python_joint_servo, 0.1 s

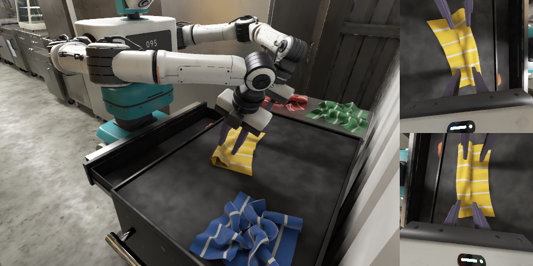R joints 97 12 -100 52 -59 95 -53, 523 -70 1012, -31 18 -93, 95 6 -30, 35. L joints 99 17 -103 60 -57 90 -44, 515 74 1012, -27 -22 -94, -95 -6 29, 35. Torso joints 402. Base. Camera 780 -538 1382, -52 67 -53, 79 61 0
right.servo_j([1.700, 0.217, -1.754, 0.906, -1.036, 1.658, -0.917])
right.gripper.move(0.035)
left.servo_j([1.735, 0.302, -1.793, 1.055, -0.996, 1.564, -0.762])
left.gripper.move(0.035)
torso.move(0.402)
base.move(0.000, 0.000, 0.000)

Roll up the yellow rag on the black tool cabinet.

right.servo_j([1.776, 0.347, -1.781, 1.205, -1.067, 1.504, -0.798])
right.gripper.move(0.043)
left.servo_j([1.815, 0.400, -1.826, 1.306, -1.043, 1.424, -0.653])
left.gripper.move(0.043)
